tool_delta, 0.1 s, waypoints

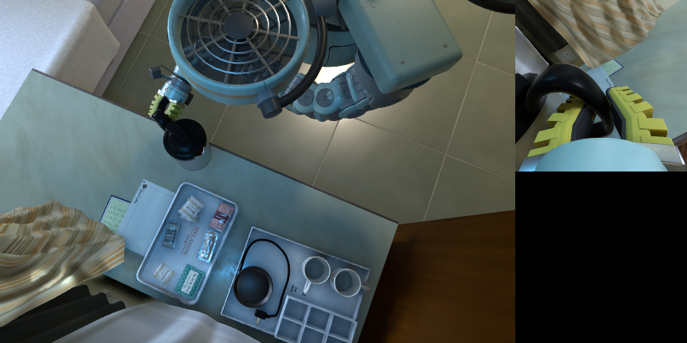R -267 912 337, -52 27 -81, -74 32 58, 13. Camera 1074, 0 98 20, 100 0 0

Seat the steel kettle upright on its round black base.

R496456534500501500496
